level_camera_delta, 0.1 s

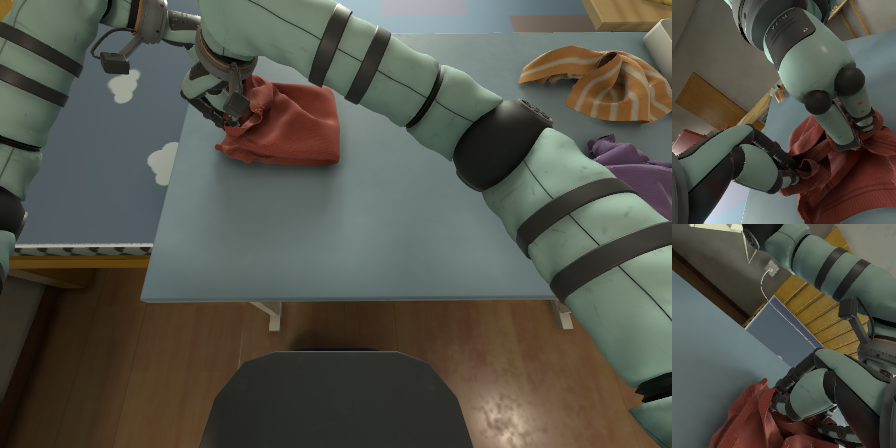R -164 354 320, 10 99 6, -96 9 25, 0, tips 12 29 105, 17 40 105, 3 42 106. L -166 354 412, 21 98 5, -94 22 -27, 0, tips 12 -31 105, 18 -43 106, 2 -41 106. Base. Head 0 50. Camera 1212, 0 92 40, 100 0 0

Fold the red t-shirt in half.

R502499499t505532484i498480489m501489494 L502500500t504468483i497519490m503512492 B500500500 E500499
